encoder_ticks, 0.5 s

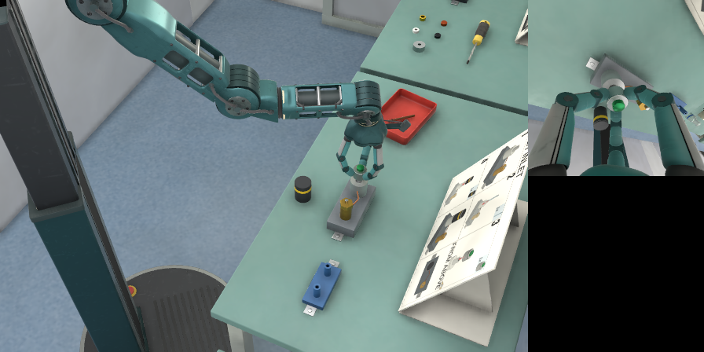R joints 16 35 54 26 -79 111, 561 -115 107, -14 -16 -98, -62 -76 21, 25, tips 0 -20 151, 19 11 152, -17 10 152. Torso joints 830. Base. Camera 85 -1066 1272, 16 65 -75, 95 -30 -5
2225,2448,2665,2341,1152,3312,25,0,-20,151,19,11,152,-17,10,152,830,0,0,2048

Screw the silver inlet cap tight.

2208,2418,2720,2121,1314,3933,10,0,3,138,-12,-7,131,14,-8,129,830,0,0,2048
